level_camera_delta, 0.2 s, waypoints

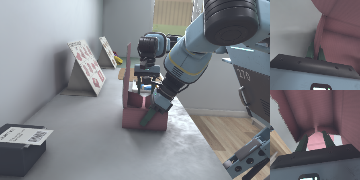R 66 262 929, 2 100 1, -100 2 2, 50. L 51 311 706, -51 86 1, 2 0 100, 10. Base. Camera 343, 2 27 96, 100 -6 0

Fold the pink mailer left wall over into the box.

R497502500500500500499 L497499499500500500498 B500500500
